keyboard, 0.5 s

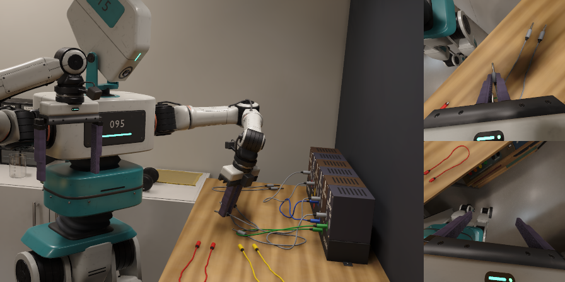R -318 308 1174, 0 100 0, -71 0 -70, 128. L 74 504 1547, -24 94 24, 70 0 71, 12. Base. Camera 552, 1 18 98, 100 -6 0

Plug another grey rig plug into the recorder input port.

L> d68 r58 s5 e46 x12
